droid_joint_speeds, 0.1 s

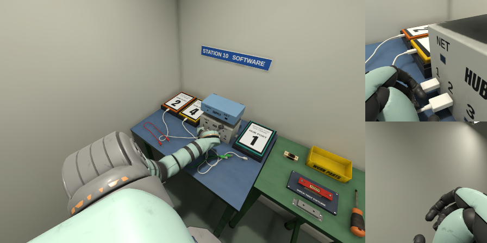R joints 14 49 -35 132 -6 -79 140, 474 -218 257, 77 34 -54, 61 -63 48, 14, tips 14 21 91, 14 58 91, 5 36 63. L joints 13 21 2 79 -4 -83 150, 486 489 24, 60 16 -79, 26 -97 0, 16, tips 14 -19 91, 14 -59 91, 6 -36 62. Torso joints 335. Base. Head 55 42. Camera 62 69 671, 40 62 -68, 82 -57 -4

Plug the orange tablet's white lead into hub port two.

[-0.01, 0.01, 0.00, 0.01, 0.00, 0.01, 0.01, 0.83, 0.000, 0.000, 0.000, 0.000, 0.000, 0.000, 0.000, 0.000, 0.000, -0.15, -0.05, 0.12, 0.43, 0.11, -0.26, -0.13, 0.78, -0.002, -0.020, -0.001, 0.000, 0.000, 0.000, 0.000, 0.000, 0.000, 0.000, 0.000, 0.000, 0.00, 0.00, 0.00]
